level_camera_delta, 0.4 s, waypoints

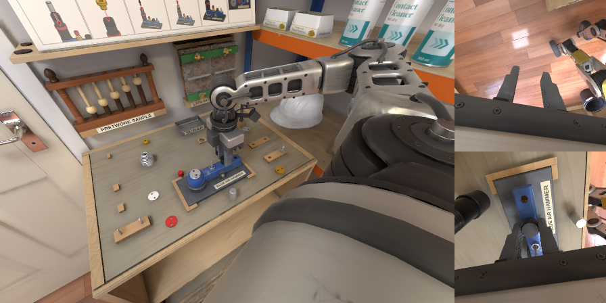R -8 388 372, 0 100 0, 55 0 -83, 26. L -407 233 -138, 0 100 0, 100 0 6, 35. Base. Head -49 44. Camera 472, 0 69 72, 100 0 0

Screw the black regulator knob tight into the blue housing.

R500500500500502500510 L500500500 B500500500
